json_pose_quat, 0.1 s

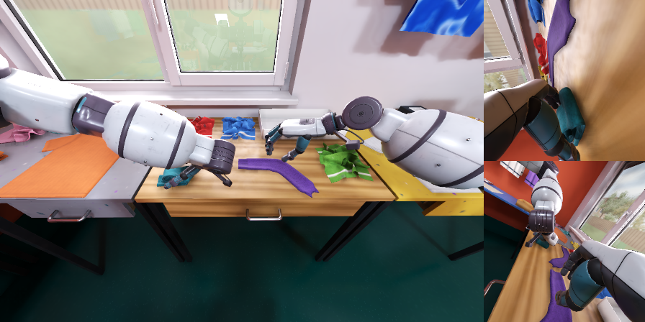R 702 -127 867, 12 32 -94, 33 88 34, 36, tips 21 29 153, 30 86 154, 6 86 154. L 684 259 787, -18 85 -49, -98 -15 10, 103, tips 21 4 153, 29 -119 154, 6 -120 154. Base. Head 0 42. Camera 265 0 1225, 74 0 -67, 0 -100 0
{"right": {"position": [0.702, -0.127, 0.867], "rotation": [0.029, 0.174, 0.969, 0.172], "gripper": 0.036, "thumb": [0.021, 0.029, 0.153], "index": [0.030, 0.086, 0.154], "middle": [0.006, 0.086, 0.154]}, "left": {"position": [0.684, 0.259, 0.787], "rotation": [0.292, -0.640, 0.582, 0.409], "gripper": 0.103, "thumb": [0.021, 0.004, 0.153], "index": [0.029, -0.119, 0.154], "middle": [0.006, -0.120, 0.154]}, "base": [0.000, 0.000, 0.000], "head": [0.001, 0.732]}

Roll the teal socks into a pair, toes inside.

{"right": {"position": [0.701, -0.127, 0.867], "thumb": [0.021, 0.030, 0.153], "middle": [0.006, 0.087, 0.154]}, "left": {"position": [0.683, 0.257, 0.788], "rotation": [0.297, -0.635, 0.587, 0.405], "gripper": 0.088, "thumb": [0.021, -0.005, 0.153], "index": [0.030, -0.110, 0.154], "middle": [0.006, -0.111, 0.154]}}
